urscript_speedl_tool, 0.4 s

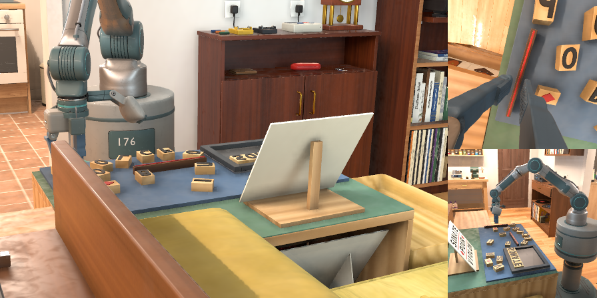R -328 454 1362, 0 100 -1, 90 0 44, 20. Base. Camera 515, 1 28 96, 100 -2 0

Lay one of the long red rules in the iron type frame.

speedl(in_tool([0.001, -0.001, 0.067, 0.00, 0.02, 0.00]), a=5)
rq_move(199)
set_base([0.000, 0.000, 0.000])
